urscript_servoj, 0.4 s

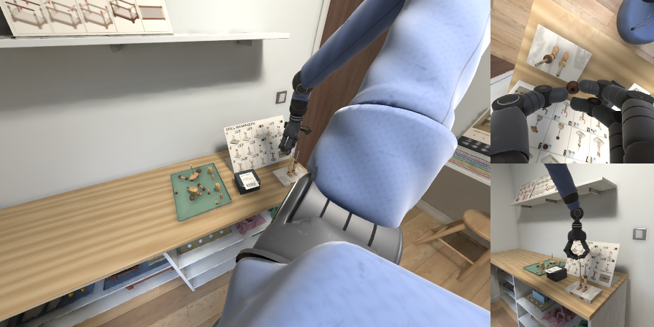R joints 10 134 -58 118 -32 23 20, 309 -809 205, 2 2 -100, 14 99 3, 8, tips 0 -18 159, 15 18 161, -15 8 159. Torso joints 719. Base. Head -56 40. Camera 99 -80 725, 43 -63 -64, -83 -56 0
servoj([0.1726, 2.3465, -1.0119, 2.0542, -0.5651, 0.3977, 0.3502])
rq_move(242)
set_thumb([0.000, -0.018, 0.159])
set_index([0.015, 0.018, 0.161])
set_middle([-0.015, 0.008, 0.159])
set_torso([0.719])
set_base([0.000, 0.000, 0.0000])
set_head([-0.9806, 0.6952])

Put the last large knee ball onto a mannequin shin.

servoj([0.1770, 2.3572, -1.0354, 2.0364, -0.5602, 0.4074, 0.3178])
rq_move(255)
set_thumb([0.000, -0.015, 0.158])
set_index([0.015, 0.013, 0.159])
set_base([0.000, 0.000, -0.0002])
set_head([-0.9783, 0.6954])
